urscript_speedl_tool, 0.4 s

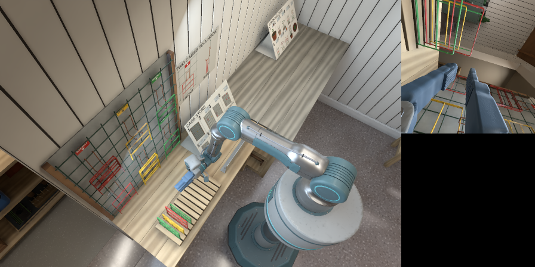R -84 1253 412, -69 7 -72, -6 -100 -5, 24. Base. Camera 1467, 2 87 50, 100 -2 0

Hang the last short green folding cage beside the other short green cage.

speedl(in_tool([0.060, -0.066, 0.037, 0.05, 0.65, -0.03]), a=5)
rq_move(187)
set_base([0.000, 0.000, 0.000])
